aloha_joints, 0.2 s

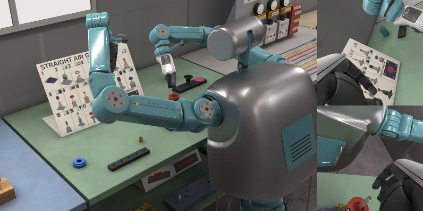R joints 126 -6 -86 65 142 -93 -62, 414 97 160, -11 -15 -98, -79 61 0, 30, tips 16 15 107, 16 78 108, 6 44 73. L joints 151 68 -88 94 119 -92 -8, 490 329 293, 0 1 -100, -71 71 0, 3, tips 15 -34 124, 16 -60 126, 6 -44 74. Torso joints 116. Base. Camera -641 1066 861, 67 -57 -48, -65 -76 -1
[2.642, 1.189, -1.539, 1.647, 2.071, -1.612, -0.146, 0.03, 0.015, -0.034, 0.124, 0.016, -0.060, 0.126, 0.006, -0.044, 0.074, 2.199, -0.106, -1.499, 1.134, 2.485, -1.620, -1.078, 0.32, 0.016, 0.015, 0.107, 0.016, 0.078, 0.108, 0.006, 0.044, 0.073, 0.116, 0.000, 0.000, 0.000]

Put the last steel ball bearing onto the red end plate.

[2.642, 1.189, -1.539, 1.646, 2.071, -1.612, -0.146, 0.03, 0.015, -0.034, 0.124, 0.016, -0.060, 0.126, 0.006, -0.044, 0.074, 2.228, -0.055, -1.479, 1.163, 2.511, -1.655, -1.064, 0.32, 0.016, 0.015, 0.107, 0.016, 0.077, 0.107, 0.006, 0.043, 0.074, 0.116, 0.000, 0.000, 0.000]
